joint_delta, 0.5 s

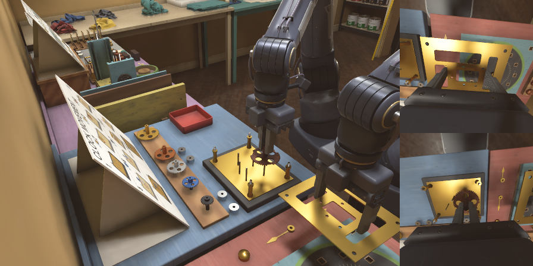R joints -49 34 -22 91 -6 68 31, 428 -11 114, 0 0 -100, -2 100 0, 11. L joints -44 22 -45 101 -5 63 4, 431 209 105, 0 0 -100, -1 100 0, 88. Torso joints 452. Base. Camera 835 442 553, -38 -74 -55, -87 48 -5

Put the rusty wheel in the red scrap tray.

R557426454559475486403489 L500500500500500499500490 T501 B500500500
